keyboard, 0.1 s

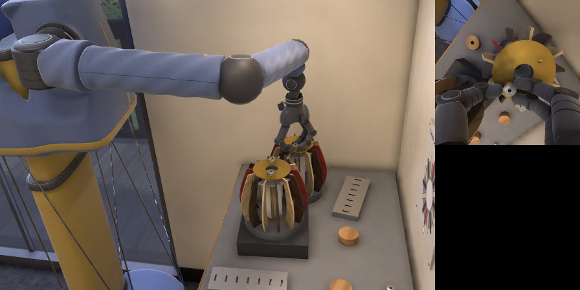R 197 852 1385, 0 100 0, 89 0 46, 17, tips 0 -20 158, 15 20 161, -15 18 160. Base. Camera 1071, -5 51 86, 100 10 0

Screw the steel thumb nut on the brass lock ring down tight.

> r2 q10 z6 thumb 0 -1 1
